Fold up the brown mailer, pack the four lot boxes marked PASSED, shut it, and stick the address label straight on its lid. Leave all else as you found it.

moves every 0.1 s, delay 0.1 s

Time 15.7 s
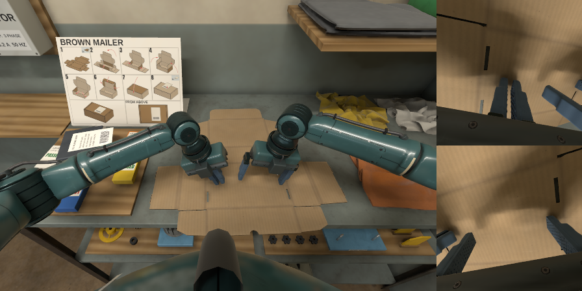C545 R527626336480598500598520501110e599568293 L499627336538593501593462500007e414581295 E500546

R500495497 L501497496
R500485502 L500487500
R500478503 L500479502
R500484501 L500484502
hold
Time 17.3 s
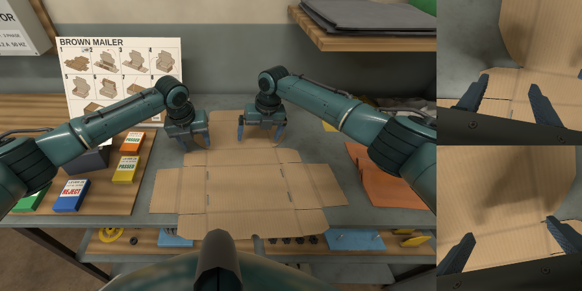C545 R530623379497600509600502505110e566561310 L479618370515597522599485502071e420567305 E500546

R502516511 L501505551507497508500
R500513503 L502508542506498506500
R500511500 L502516522504499503500
R500511500 L500522506
L500521501
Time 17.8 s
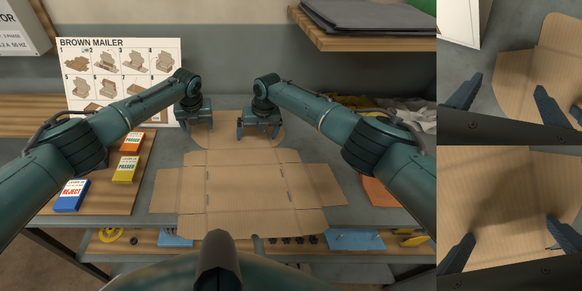C545 R530629384499599514600500505110e561563310 L479623390504595531600494505080e438565309 E500546

L500515501
L501508502
hold
L501503501500500500500
hold
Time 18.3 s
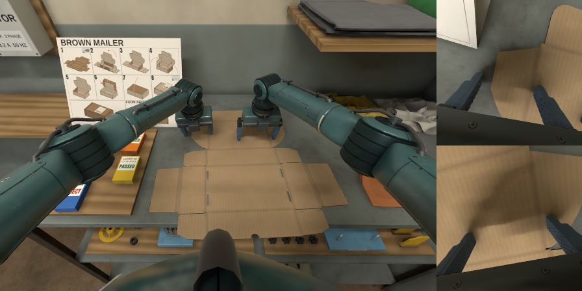C545 R530629384499599514600500505110e561563310 L479628390503595531600495505080e439566309 E500546

hold
L505502501501500499500
L510501501503500499500
L515501502
L516501502501500500500
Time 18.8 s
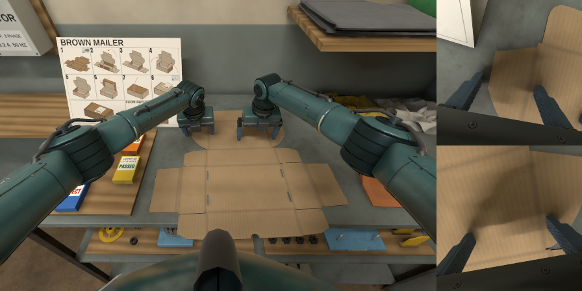C545 R530629384499599513600500505110e561563310 L481627390503594534600495505080e441566308 E500546

L513497502
L512491501500501498500
L513484501500501495500e494492502
L515480500500501492500
L519477500500501489500
